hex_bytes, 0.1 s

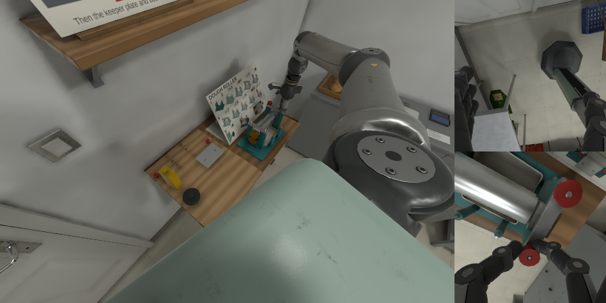R 289 593 671, 0 100 2, 12 -2 99, 11, tips 0 -18 143, 23 104 128, 0 10 148, -23 102 130. L -520 191 -152, 2 100 1, 81 -2 59, 126, tips 0 76 145, 23 -74 147, 0 -74 147, -23 -74 147. Base. Head -36 56. Camera 768, 0 83 55, 100 0 0

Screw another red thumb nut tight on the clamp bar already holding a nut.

7FE80A7FE7FC80BA80FFF8007F580C800800800800800800800800800800800800800800800000800800800800800800800800800800800800800800800800800
